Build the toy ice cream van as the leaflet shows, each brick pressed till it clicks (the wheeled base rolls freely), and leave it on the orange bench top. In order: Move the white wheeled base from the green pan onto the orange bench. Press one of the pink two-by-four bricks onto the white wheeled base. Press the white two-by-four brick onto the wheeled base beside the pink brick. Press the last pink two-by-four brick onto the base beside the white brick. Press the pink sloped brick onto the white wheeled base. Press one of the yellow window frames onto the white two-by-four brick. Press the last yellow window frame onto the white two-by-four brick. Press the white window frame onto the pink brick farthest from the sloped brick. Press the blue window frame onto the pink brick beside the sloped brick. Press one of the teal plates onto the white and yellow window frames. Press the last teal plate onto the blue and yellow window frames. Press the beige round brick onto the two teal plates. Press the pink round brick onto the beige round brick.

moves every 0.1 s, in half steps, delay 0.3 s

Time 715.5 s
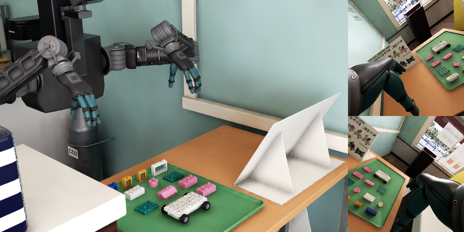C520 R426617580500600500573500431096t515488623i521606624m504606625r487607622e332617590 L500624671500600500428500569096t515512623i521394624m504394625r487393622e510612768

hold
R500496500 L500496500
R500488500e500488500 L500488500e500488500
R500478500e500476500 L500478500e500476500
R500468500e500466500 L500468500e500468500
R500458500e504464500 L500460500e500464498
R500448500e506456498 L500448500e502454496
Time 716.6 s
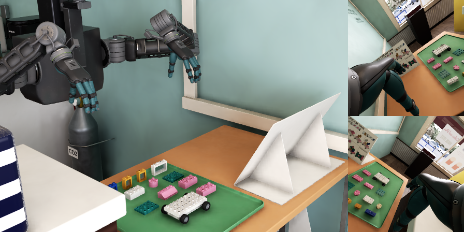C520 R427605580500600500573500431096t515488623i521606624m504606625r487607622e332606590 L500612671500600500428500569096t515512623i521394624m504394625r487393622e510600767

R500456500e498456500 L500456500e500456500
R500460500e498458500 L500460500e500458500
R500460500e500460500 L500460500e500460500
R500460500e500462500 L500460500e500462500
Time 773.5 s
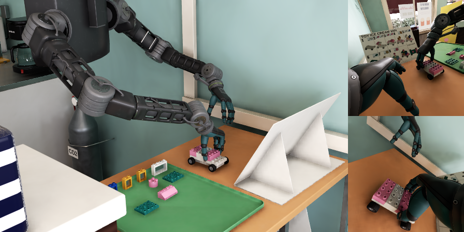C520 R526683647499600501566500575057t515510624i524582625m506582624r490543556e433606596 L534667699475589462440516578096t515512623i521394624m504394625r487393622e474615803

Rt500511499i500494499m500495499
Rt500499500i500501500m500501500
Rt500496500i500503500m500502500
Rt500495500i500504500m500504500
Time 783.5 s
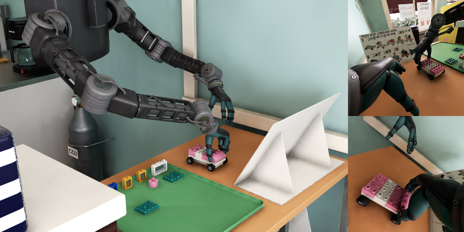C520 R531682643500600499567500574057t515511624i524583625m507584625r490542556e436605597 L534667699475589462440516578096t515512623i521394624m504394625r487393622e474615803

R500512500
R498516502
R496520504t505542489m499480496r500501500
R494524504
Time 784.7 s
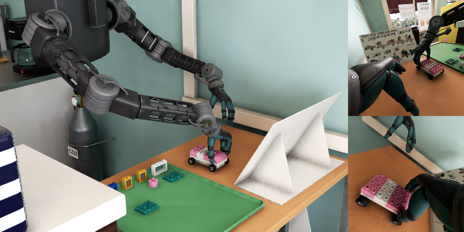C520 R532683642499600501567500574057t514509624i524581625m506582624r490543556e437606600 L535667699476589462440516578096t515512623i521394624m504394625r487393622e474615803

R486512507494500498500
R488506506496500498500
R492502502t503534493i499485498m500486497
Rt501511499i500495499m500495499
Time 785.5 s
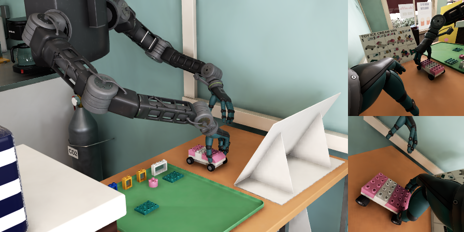C520 R531683643500600500567500575060t515509624i524583625m507584625r490543556e436605598 L534667699475589462440516578096t515512623i521394624m504394625r487393622e474615803

Rt500493500m500511500r500499505
Rt500497500i499504500m500504500r500499505
Rt500501500r500499506
Rt500502500i500498500m500497500
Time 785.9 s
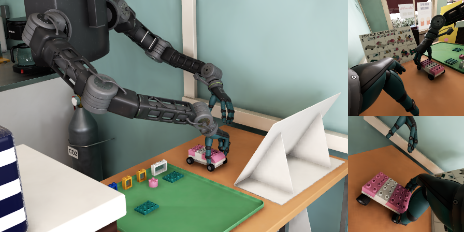C520 R530683643500600499567501574080t515499624i524594625m507594625r490542559e436605598 L534667699475589462440516578096t515512623i521394624m504394625r487393622e474615803

Rr500499504
hold
hold
R500488500
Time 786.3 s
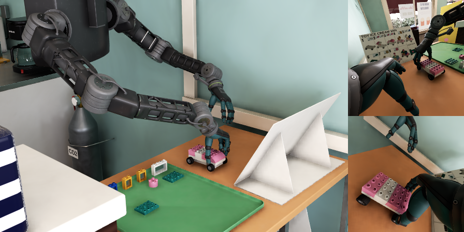C520 R531683643500600499567501574077t514501624i524592625m507592625r490540566e436605598 L534667699475589462440516578096t515512623i521394624m504394625r487393622e474615803

R500474500
R500454500
R500442500
R500450500
R500466500
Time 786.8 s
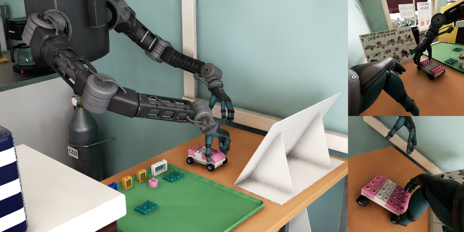C520 R531679643500600499567500574077t514501624i524592625m507592625r490540566e436603595 L534667699475589462440516578096t515512623i521394624m504394625r487393622e474615803

R500484500
hold
hold
hold
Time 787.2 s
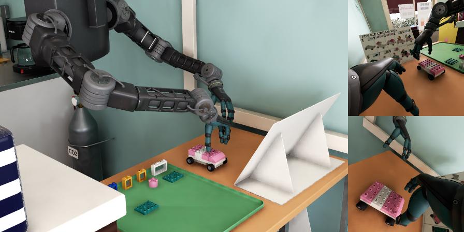C520 R531670643500600499567501574077t514501624i524592625m507592625r490540566e435600593 L534667699475589462440516578096t515512623i521394624m504394625r487393622e474615803

Ri499501500m500499500
Rt501497500i498504500m499488499
Rt501493500i495509500m498463481
Rt500489500i493511499m499457463
Rt500490499i494508498m501469458
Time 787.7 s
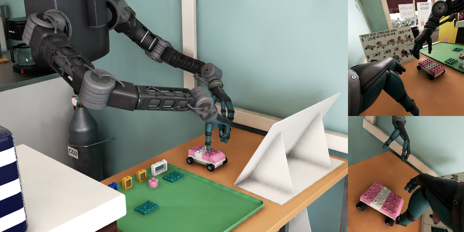C520 R531670643500600499567501574076t515500624i523594625m506589625r490540566e435600593 L534667699475589462440516578096t515512623i521394624m504394625r487393622e474615803

hold
hold
Rm500499494
Rm500500495
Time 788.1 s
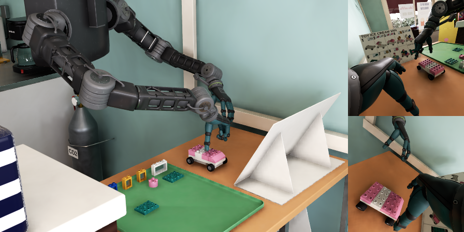C520 R531670643500600499567501574071t515488623i516604624m506544581r490540566e435600593 L534667699475589462440516578096t515512623i521394624m504394625r487393622e474615803

R494500498t500512502i499488501
R484500493
R465502485t500514501i500488500
R445502474t500510500i500490500e456492456
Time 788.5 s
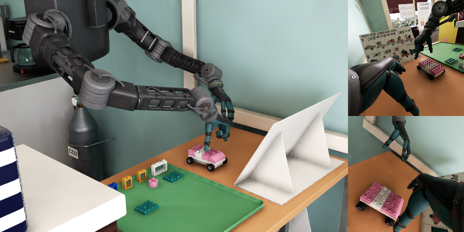C520 R530670643500600499567500574067t515490624i515601625m506544574r490540566e435600592 L534667699475589462440516578096t515512623i521394624m504394625r487393622e474615803

R427502465500498500500t500509500i500489500
R416504461t500510500i500489500
R410506458t500510500i500496500
R408506458t500498500i500499500
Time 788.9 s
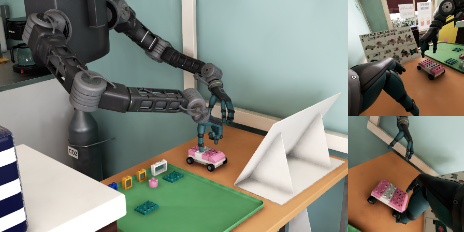C520 R520670638500600499566500575043t515506625i515584626m506544574r490540566e426598584 L534667699475589462440516578096t515512623i521394624m504394625r487393622e474615803

R408508458t500507499i501488499m500500499r500500499
R410510458t500502500i500497500m500499500r500501500
R410512458m500500501r500500501
R408512458500498502500t500501500m500500501r500500501e421472471
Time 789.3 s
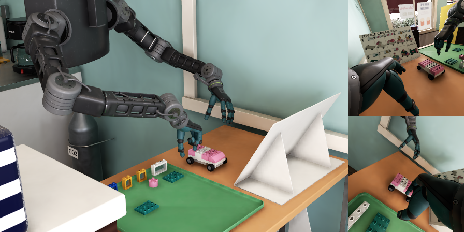C520 R500671629501600499566500575033t515512625i515576625m506544574r490540566e408596573 L534667699475589462440516578096t515512623i521394624m504394625r487393622e474615803

R408512458i500502500e423466475
R410510458
R410512458
R410512458502498500500
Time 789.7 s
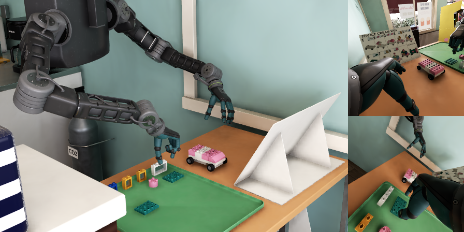C520 R481673620500600499566500575029t515516625i515576626m506544575r490540567e391591567 L534667699475589462440516578096t515512623i521394624m504394625r487393622e474615803

R414510460
R421510463
R439508471
R461506482
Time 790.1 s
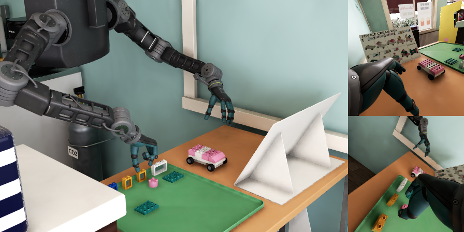C520 R461676611501600500565500576029t515517625i515577626m506544575r490540567e374583564 L534667699475589462440516578096t515512623i521394624m504394625r487393622e474615803

R480502491
R490502496
hold
hold
